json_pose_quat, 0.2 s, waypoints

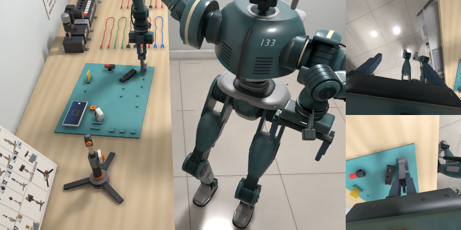R -24 -548 99, 23 12 -97, -45 89 0, 13. L 387 253 373, 0 0 -100, 0 -100 0, 110. Base. Camera 1003 269 1025, -59 -37 -71, -53 85 0
{"right": {"position": [-0.024, -0.548, 0.099], "rotation": [0.126, -0.228, 0.965, 0.031], "gripper": 0.013}, "left": {"position": [0.387, 0.253, 0.373], "rotation": [0.000, -1.000, -0.001, 0.000], "gripper": 0.110}, "base": [0.000, 0.000, 0.000]}

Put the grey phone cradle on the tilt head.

{"right": {"position": [0.004, -0.548, 0.129], "rotation": [0.126, -0.237, 0.963, 0.032], "gripper": 0.000}, "left": {"position": [0.387, 0.253, 0.372]}}
